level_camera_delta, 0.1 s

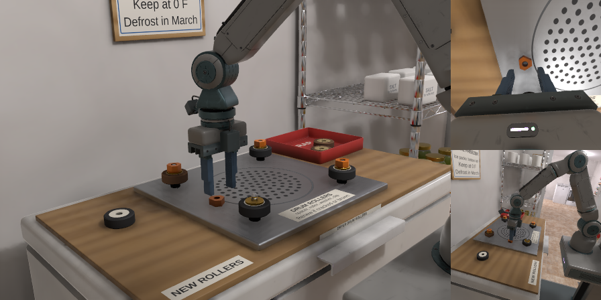R -21 311 846, 0 100 0, 75 0 66, 45. Camera 381, -1 27 96, 100 4 0

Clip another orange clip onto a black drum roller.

R493507508501500501500
